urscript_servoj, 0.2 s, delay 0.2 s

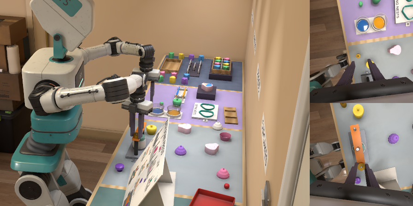R joints 110 20 -107 106 -74 75 19, 393 -43 119, 0 0 -100, 89 -46 0, 27. L joints 87 56 -76 112 92 -101 -43, 420 252 148, 1 0 -100, 99 -16 0, 50. Torso joints 349. Base. Camera 475 -1741 1049, 0 91 -42, 100 2 4
servoj([1.9152, 0.3463, -1.8732, 1.8565, -1.2991, 1.3163, 0.3306]) # right
rq_move(201) # right
servoj([1.5133, 0.9730, -1.3248, 1.9608, 1.6107, -1.7661, -0.7446]) # left
rq_move(155) # left
set_torso([0.349])
set_base([0.000, 0.000, 0.0000])

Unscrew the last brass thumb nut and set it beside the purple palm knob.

servoj([1.8511, 0.3577, -1.8042, 1.8547, -1.3511, 1.3778, -0.5708]) # right
rq_move(255) # right
servoj([1.5117, 0.9743, -1.3254, 1.9615, 1.6095, -1.7643, -0.7453]) # left
set_torso([0.350])
set_base([0.000, 0.000, 0.0004])
